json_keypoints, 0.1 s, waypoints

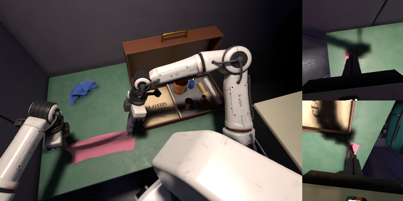R 392 7 934, -10 41 -91, -92 32 24, 2. L 499 271 932, 3 25 -97, 94 -33 -5, 2. Base. Camera 127 82 1584, 42 -32 -85, -61 -79 -1
{"right": {"points": [403.1, -42.5, 1043.0, 402.0, 3.1, 931.4, 381.4, 10.1, 936.8]}, "left": {"points": [494.7, 240.4, 1047.8, 509.3, 266.9, 931.1, 488.5, 274.3, 932.3]}, "base": [0.0, 0.0, 0.000]}

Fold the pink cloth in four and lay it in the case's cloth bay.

{"right": {"points": [433.3, -56.2, 1017.3, 433.0, -9.6, 906.1, 410.8, -2.2, 911.9]}, "left": {"points": [523.7, 229.9, 1021.8, 537.8, 257.7, 905.5, 519.0, 264.4, 906.5]}, "base": [-0.6, 0.0, 0.000]}
